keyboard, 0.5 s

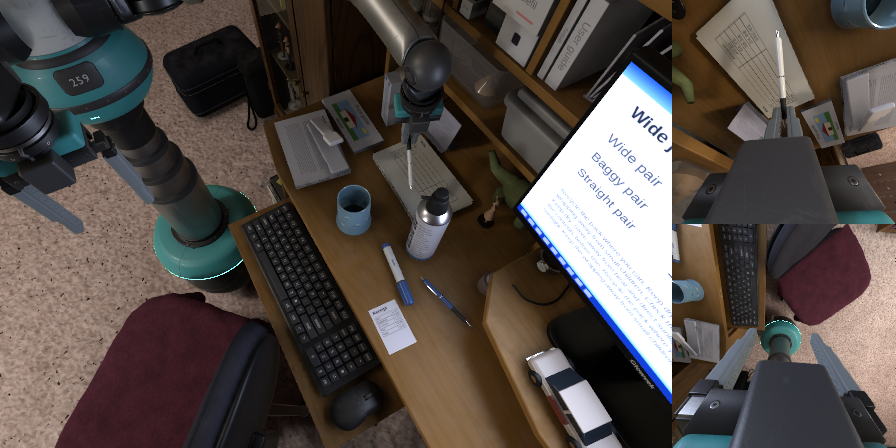R -304 400 240, 0 100 0, -89 0 -46, 80. L 131 601 517, 3 97 24, -100 4 -2, 7. Camera 727, -3 88 47, 100 4 0

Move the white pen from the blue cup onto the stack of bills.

L> d25 f58 w16 k14 q11 x7
